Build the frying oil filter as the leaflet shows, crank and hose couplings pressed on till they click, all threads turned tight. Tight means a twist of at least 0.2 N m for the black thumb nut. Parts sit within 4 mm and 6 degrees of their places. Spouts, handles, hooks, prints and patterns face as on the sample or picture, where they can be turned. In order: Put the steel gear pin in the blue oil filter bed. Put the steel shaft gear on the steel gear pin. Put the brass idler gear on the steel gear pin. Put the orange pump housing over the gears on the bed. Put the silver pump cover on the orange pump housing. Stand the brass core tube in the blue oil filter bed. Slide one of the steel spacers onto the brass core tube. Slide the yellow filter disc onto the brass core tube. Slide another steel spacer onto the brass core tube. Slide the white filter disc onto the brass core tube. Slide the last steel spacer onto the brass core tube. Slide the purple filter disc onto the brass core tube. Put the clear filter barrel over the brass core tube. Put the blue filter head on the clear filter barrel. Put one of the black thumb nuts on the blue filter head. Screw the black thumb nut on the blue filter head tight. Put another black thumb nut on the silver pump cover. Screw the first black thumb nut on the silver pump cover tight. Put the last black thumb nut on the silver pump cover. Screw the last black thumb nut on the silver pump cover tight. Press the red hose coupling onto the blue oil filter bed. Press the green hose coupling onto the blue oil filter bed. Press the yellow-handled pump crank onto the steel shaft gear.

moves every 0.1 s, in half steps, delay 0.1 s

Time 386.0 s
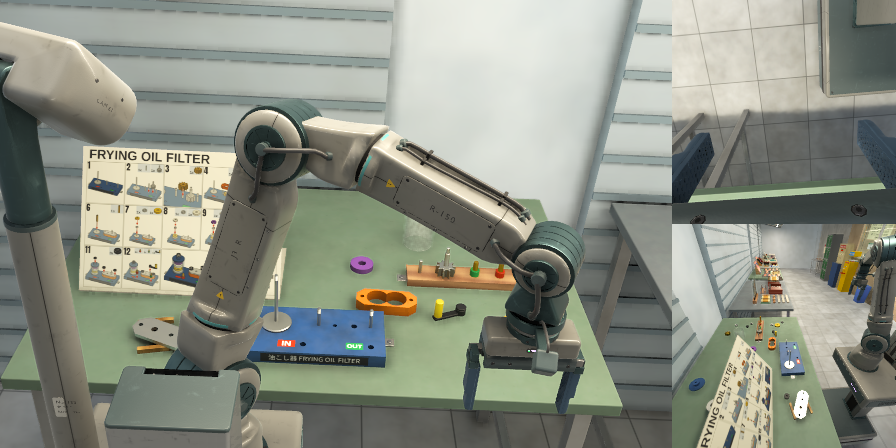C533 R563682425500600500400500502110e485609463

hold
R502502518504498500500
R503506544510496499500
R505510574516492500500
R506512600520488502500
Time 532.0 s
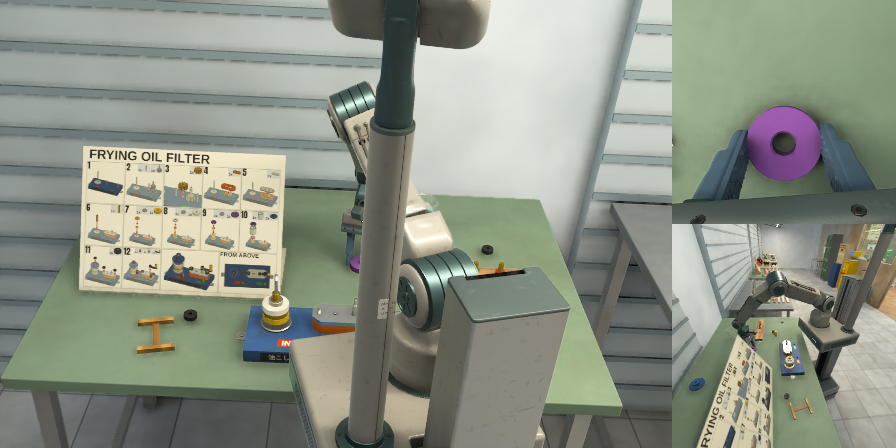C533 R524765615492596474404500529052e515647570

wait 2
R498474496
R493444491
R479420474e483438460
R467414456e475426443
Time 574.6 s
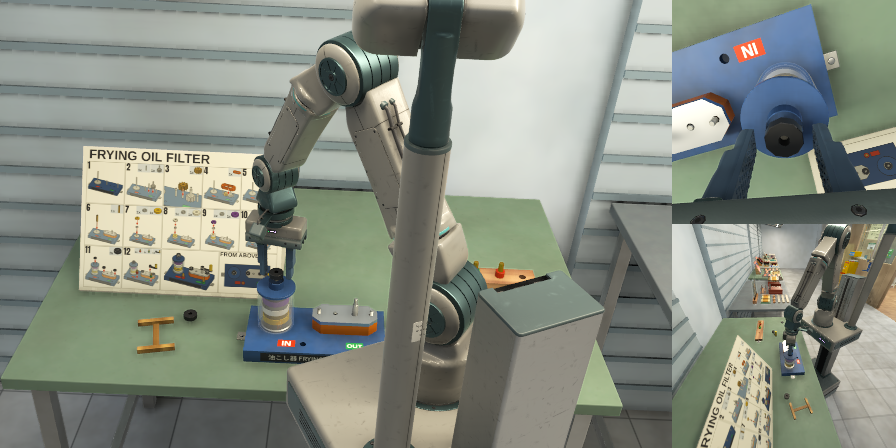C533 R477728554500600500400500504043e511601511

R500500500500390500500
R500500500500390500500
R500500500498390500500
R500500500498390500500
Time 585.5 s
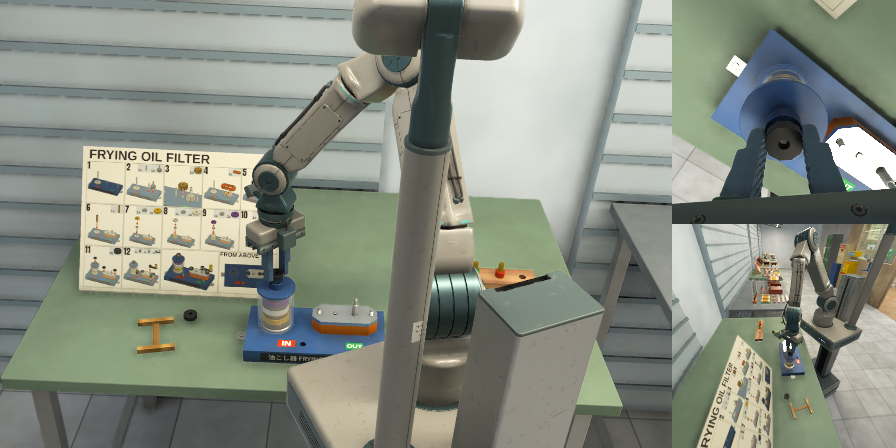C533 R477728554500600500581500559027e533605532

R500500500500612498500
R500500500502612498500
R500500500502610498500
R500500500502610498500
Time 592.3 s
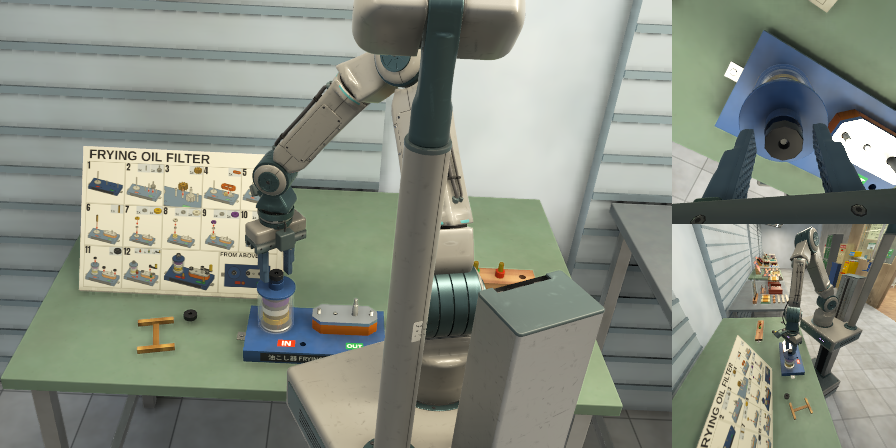C533 R477728554500600500578500563043e534605534

hold
hold
R500500500498500500477
R500500500
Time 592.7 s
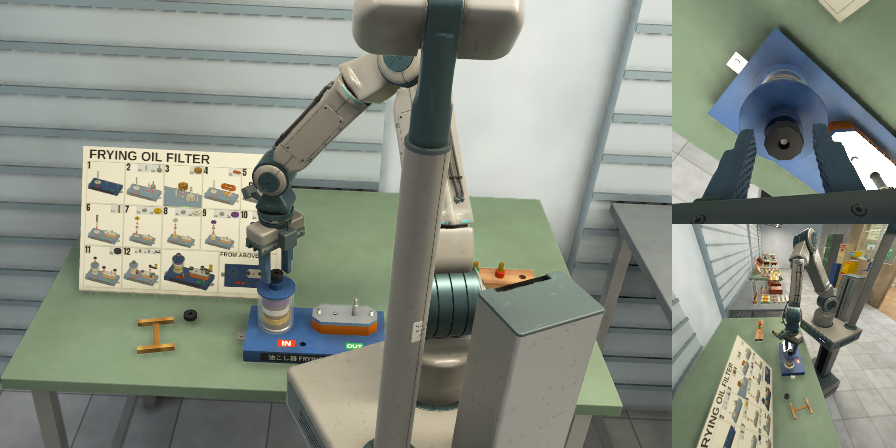C533 R477728554500600500572500570043e534606535

hold
hold
R500500500500508500492
R500500500500548500500
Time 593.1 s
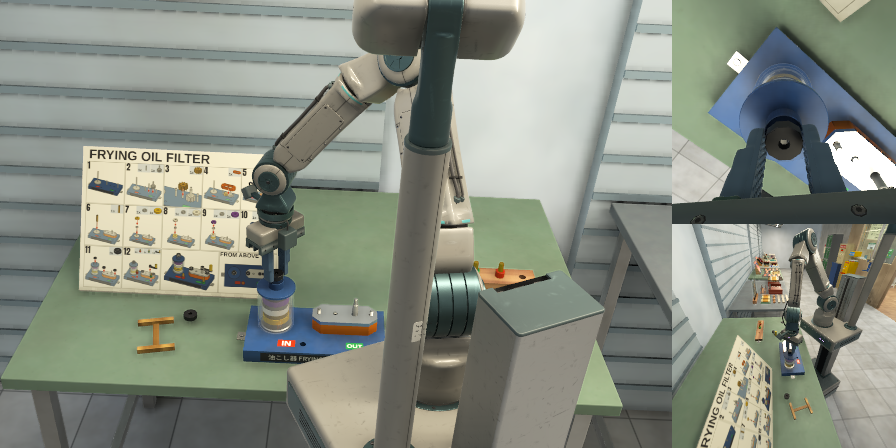C533 R477728554500600500572500569027e534606535

R500500500502590500500
R500500500502608500500
R500500500502612498500
R500500500502612498500
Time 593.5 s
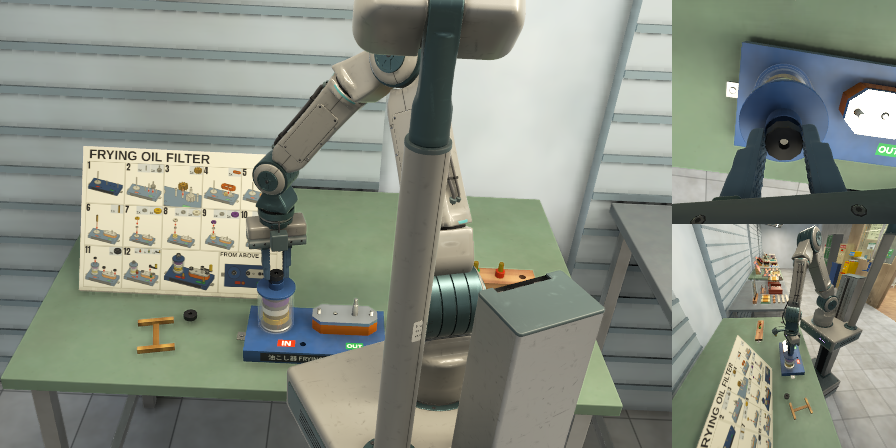C533 R477728554499600499600501500027e529603529

R500500500502612498500
R500500500502612498500
R500500500502612496500
R500500500500612496500
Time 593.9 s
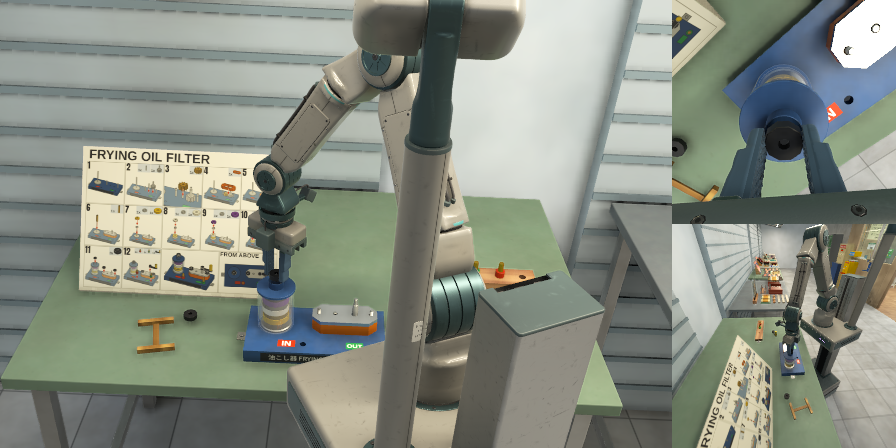C533 R477728554499600500566501425027e524602524

R500500500500612496500
R500500500500610496500
R500500502500610496500
R498500502500612496500
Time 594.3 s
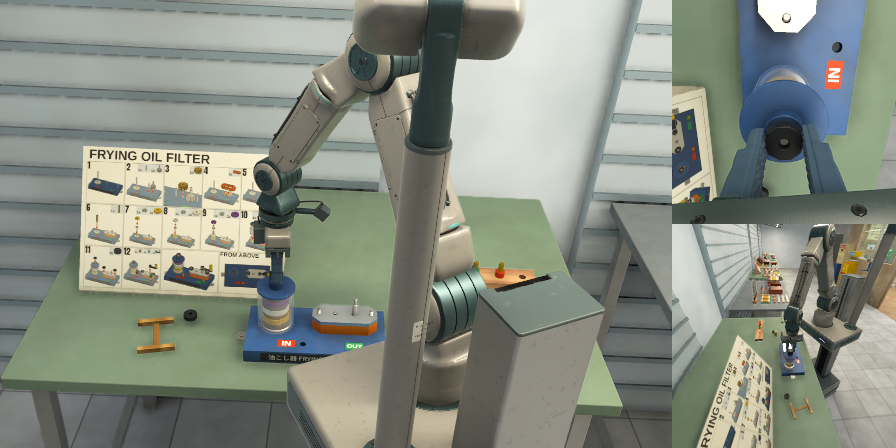C533 R477728554499600501488500401027e519601519

R498500502500612496500
R498500502500612498500
R498500502500612498500
R498500502500612498500
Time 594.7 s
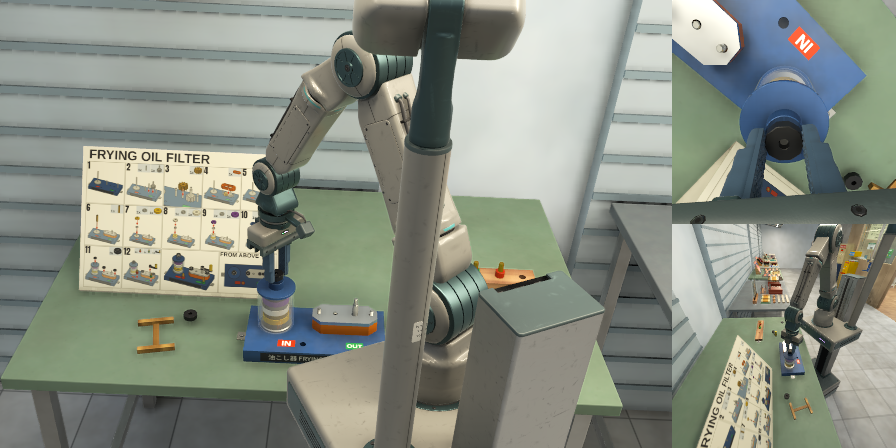C533 R477728554500600500417500444027e514601514

R498500502500612498500
R500500502500612498500
R500498502500612498500e473504473
R500498502502612498500
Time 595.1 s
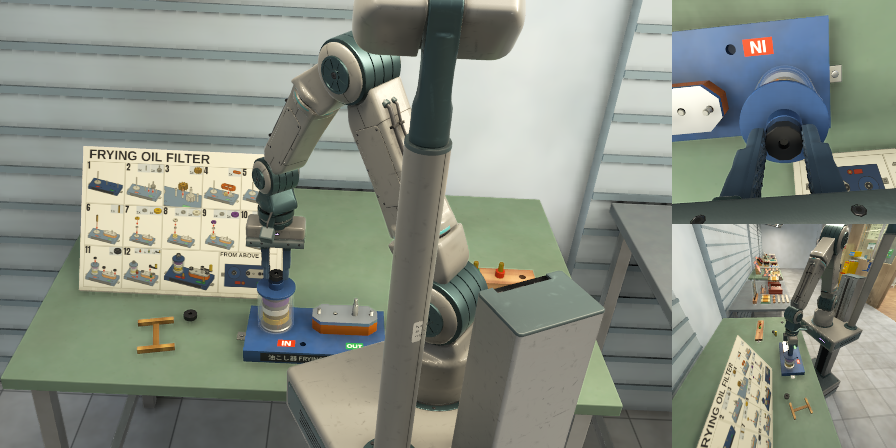C533 R477729554500600500401500514027e511601511

R500498502502612498500
R500498502502612498500
R500498502502612498500
R500498502502612498500
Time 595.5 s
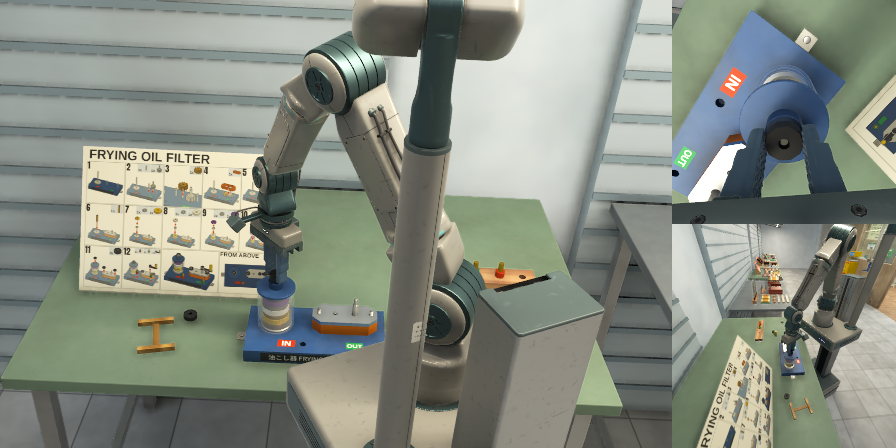C533 R477729554499600500445500584027e505602506

R500498502502604498500
R500498502502564498500
R500498502500522498500
R500498502500504498500
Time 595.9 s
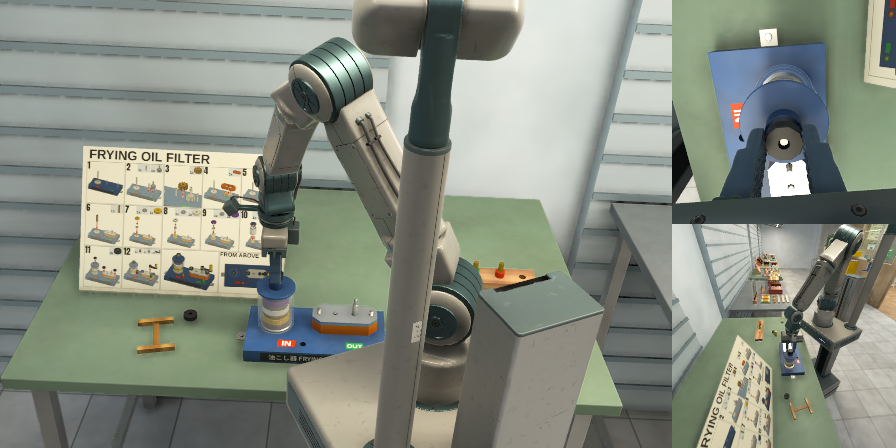C533 R477729554499600500503500600027e500603502

hold
hold
R502498502500540498500
R502498502500576498500
R502496502500558498500
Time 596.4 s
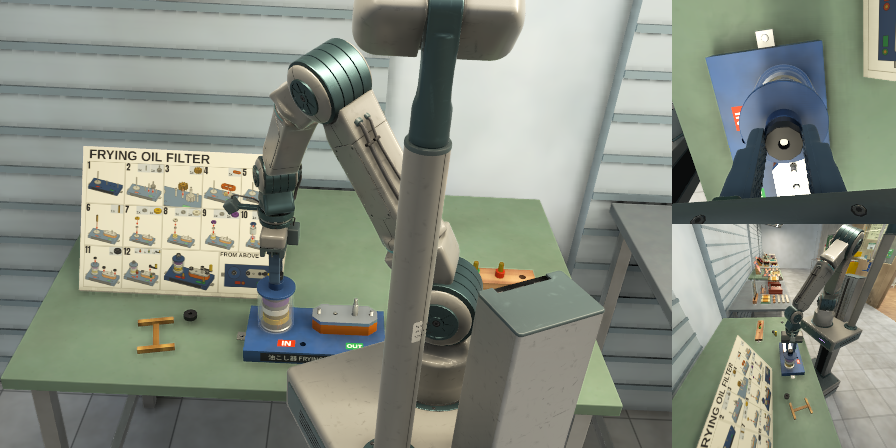C533 R477729554499600500524500597027e498604500

hold
hold
hold
R502496502500542498500
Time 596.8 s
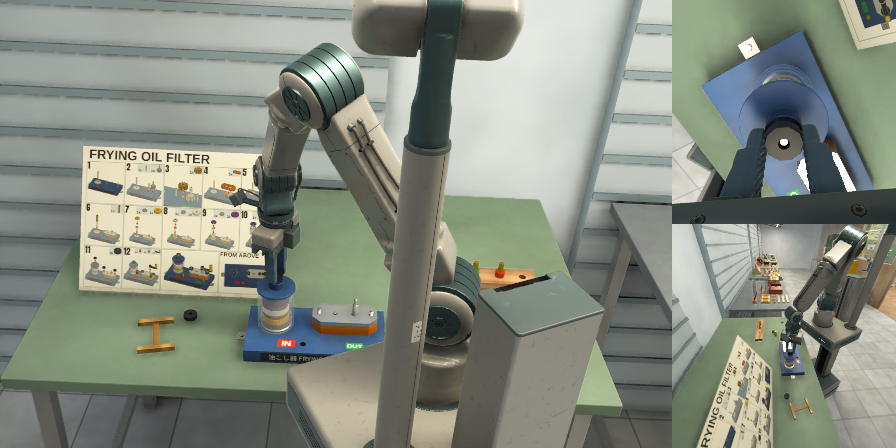C533 R477729554499600500541500591027e497605499

R500496502500578498500
R500496502500556500500
R500496502500520500500
hold
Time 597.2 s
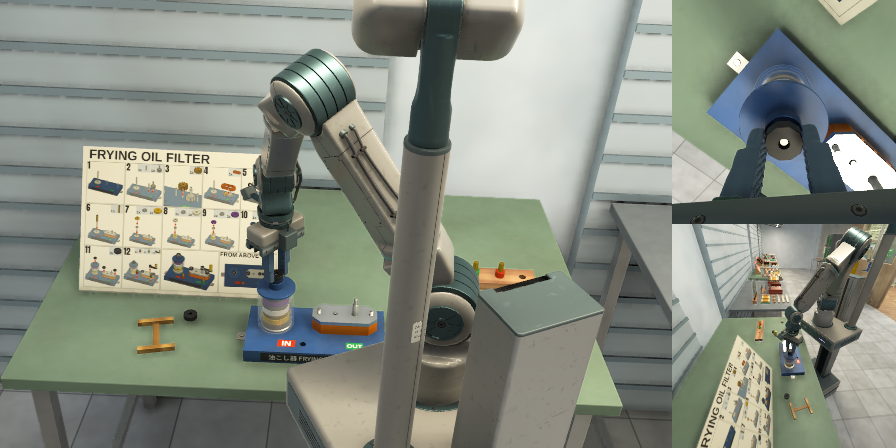C533 R477729554500600500571500571027e494606496

hold
R500496502500498500516
hold
hold
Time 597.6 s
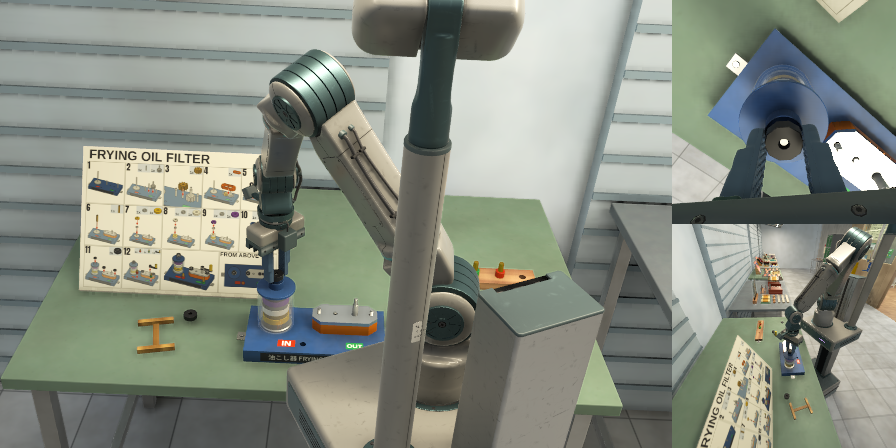C533 R477729554500600500572500569029e494606496

hold
R500500498500492498500
R502502498500454498500
R502502500498412500500
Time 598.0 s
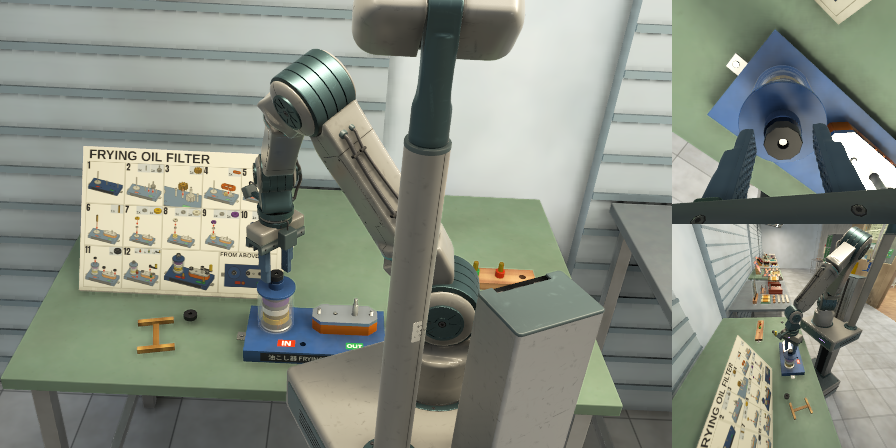C533 R477728554500600500567500574043e495606497

R502500500498392500500
R500500500498390500500
R500500498498390500500
R500500500498396500500
